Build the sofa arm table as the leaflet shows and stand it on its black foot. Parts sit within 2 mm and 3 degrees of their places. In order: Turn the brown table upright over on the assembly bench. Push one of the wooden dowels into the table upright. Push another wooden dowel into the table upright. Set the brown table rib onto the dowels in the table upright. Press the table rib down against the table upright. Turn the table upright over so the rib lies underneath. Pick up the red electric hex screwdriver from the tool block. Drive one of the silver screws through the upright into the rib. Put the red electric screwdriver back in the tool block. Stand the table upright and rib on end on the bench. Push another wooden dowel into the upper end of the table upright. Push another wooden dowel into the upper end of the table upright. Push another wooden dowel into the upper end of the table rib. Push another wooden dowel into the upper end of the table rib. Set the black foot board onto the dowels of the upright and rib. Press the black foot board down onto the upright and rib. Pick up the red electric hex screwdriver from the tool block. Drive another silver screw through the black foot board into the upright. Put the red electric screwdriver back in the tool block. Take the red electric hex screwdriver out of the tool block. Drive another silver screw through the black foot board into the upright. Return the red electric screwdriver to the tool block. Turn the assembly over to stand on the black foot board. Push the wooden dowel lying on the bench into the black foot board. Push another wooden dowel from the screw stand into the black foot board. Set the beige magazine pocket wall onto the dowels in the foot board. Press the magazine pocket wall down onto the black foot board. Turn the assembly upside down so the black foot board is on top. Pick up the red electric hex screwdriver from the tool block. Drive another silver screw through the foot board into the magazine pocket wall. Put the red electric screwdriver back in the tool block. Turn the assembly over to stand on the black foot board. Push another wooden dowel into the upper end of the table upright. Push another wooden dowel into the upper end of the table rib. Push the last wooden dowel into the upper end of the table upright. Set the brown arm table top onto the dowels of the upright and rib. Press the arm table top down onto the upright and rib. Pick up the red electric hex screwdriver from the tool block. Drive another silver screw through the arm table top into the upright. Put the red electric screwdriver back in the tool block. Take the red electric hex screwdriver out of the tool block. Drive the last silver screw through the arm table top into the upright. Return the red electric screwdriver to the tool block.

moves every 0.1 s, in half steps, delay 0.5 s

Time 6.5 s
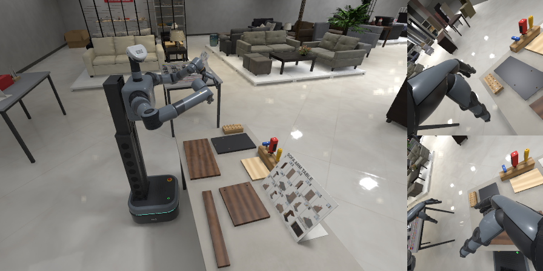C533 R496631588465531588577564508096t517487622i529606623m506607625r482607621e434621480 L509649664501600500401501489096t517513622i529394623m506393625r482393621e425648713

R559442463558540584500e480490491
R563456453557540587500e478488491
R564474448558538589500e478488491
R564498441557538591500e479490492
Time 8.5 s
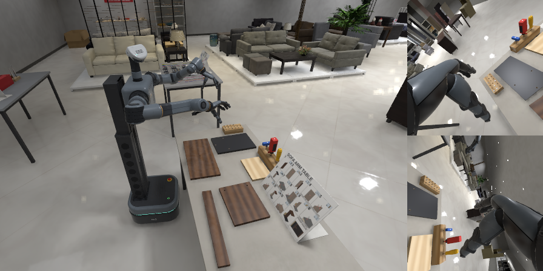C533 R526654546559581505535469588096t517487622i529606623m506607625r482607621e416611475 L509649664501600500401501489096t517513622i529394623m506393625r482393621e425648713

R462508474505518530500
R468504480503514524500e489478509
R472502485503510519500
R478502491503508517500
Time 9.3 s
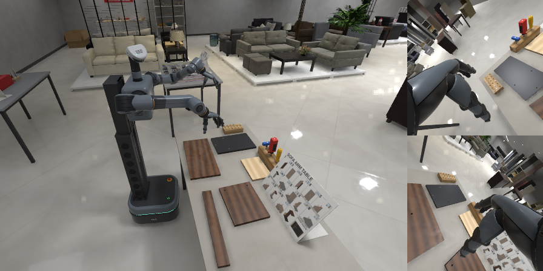C533 R507664525506600499574497568096t517487622i529606623m506607625r482607621e406598478 L509649664501600500401501489096t517513622i529394623m506393625r482393621e425648713

hold
hold
R517532523499506503500t500502501i500498501m500498500r500498500
R535564544499510506500t500507502i499493501m500492500r501492500
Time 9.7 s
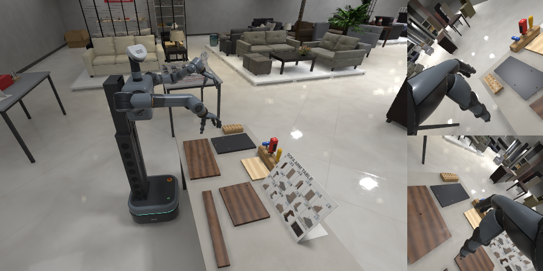C533 R505664525500600500575500566096t517487622i529606623m506607625r482607621e405597479 L509649664501600500401501489096t517513622i529394623m506393625r482393621e425648713

R545578552499512506500t500511501i499489501m500488500r501488500
R547576553499514506500t500508501i499488500m500488500r501488500
R542576556496514505500t500505500i500495500m500495500r500495500
R538574557496512505500t500505500i500496500m500496500r500496500
R534576559498512504500t500506501i500497501m500499500
R532578558498514504500t500519501i499489501m500494500
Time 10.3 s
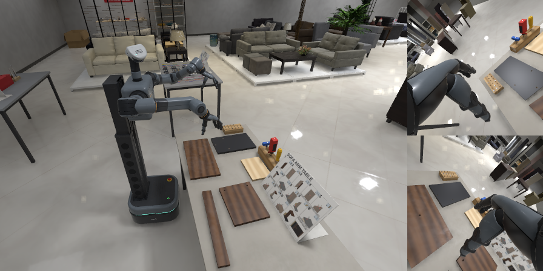C533 R509672531497600499578503562094t517491623i529601625m506602625r482602621e416613474 L509649664501600500401501489096t517513622i529394623m506393625r482393621e425648713

R525582555496514505500t500502500i500499500m500499500
R518584555496514505500t500512500i500494500m500496500
R507584557496514505500t500492499i501505499m500501500
R498582558498514504500e527554540
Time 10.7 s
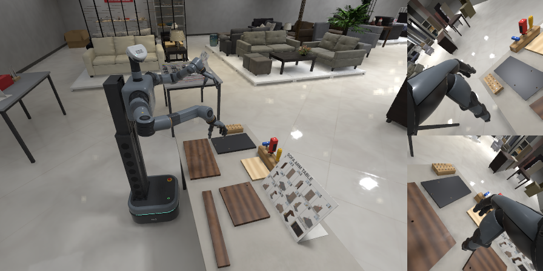C533 R518688542492600498584508554076t517500624i528592625m506593625r483593621e431635478 L509649664501600500401501489096t517513622i529394623m506393625r482393621e425648713

R487582555498514504500e519552538
R477582554496512505500e514552538
R471582551496512505500i500501500
R468580551498514504500
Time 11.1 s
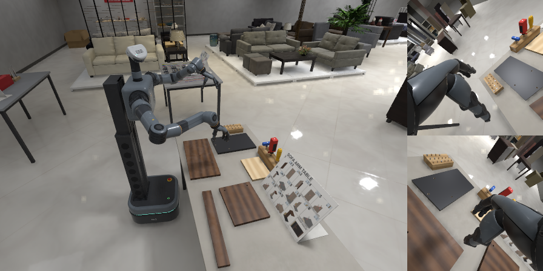C533 R523706554487599496589513544061t517510624i527586625m506590625r483592621e440651487 L509649664501600500401501489096t517513622i529394623m506393625r482393621e425648713

R464580551498514504500
R463578549496512505500
R463578549496512505500
R465572546499512506500
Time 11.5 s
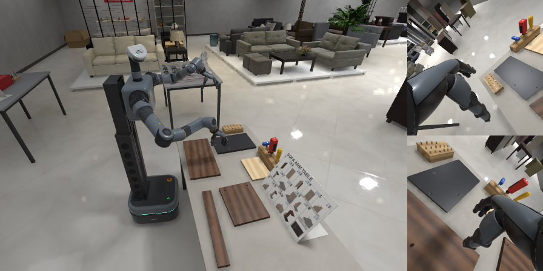C533 R520722565483598495592517536071t517503624i528590625m506591625r483592621e444659493 L509649664501600500401501489096t517513622i529394623m506393625r482393621e425648713

R478544528499508503500
R492514510
hold
hold
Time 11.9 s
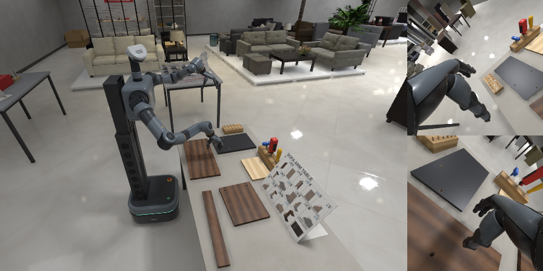C533 R512741577478597495594522525072t517503624i528591625m506591625r483592621e443673505 L509649664501600500401501489096t517513622i529394623m506393625r482393621e425648713

R498514501
R498528504
R494534506e500508512
R494530506500502500500
